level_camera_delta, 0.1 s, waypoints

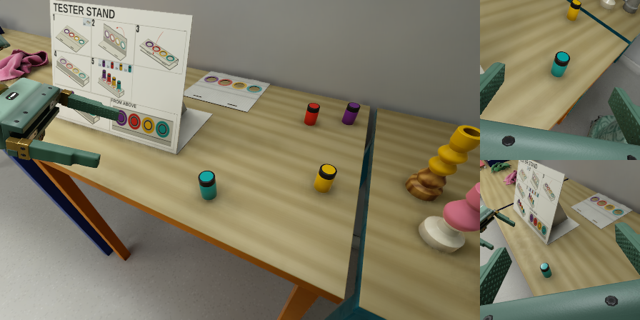R 146 7 178, -56 31 77, 80 -5 60, 110. L -217 222 284, 88 46 13, 16 -3 -99, 110. Base. Head 11 44. Camera 388, 0 70 71, 100 0 0

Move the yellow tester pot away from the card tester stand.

R500500500500500500500 L500500500500499500500 B500502478
